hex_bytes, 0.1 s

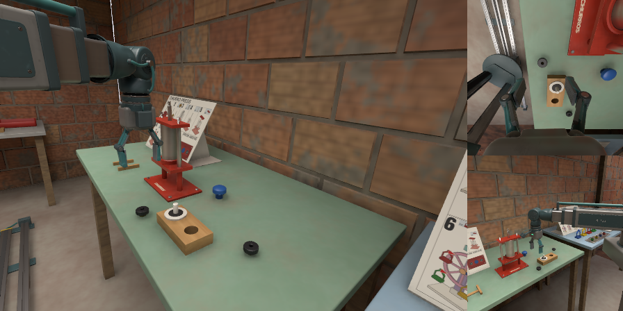R -224 200 557, 0 100 1, 74 0 67, 72. Base. Camera 353, 2 30 95, 100 -5 0

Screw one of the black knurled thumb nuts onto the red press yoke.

7F57EE8E7800800800409800800800
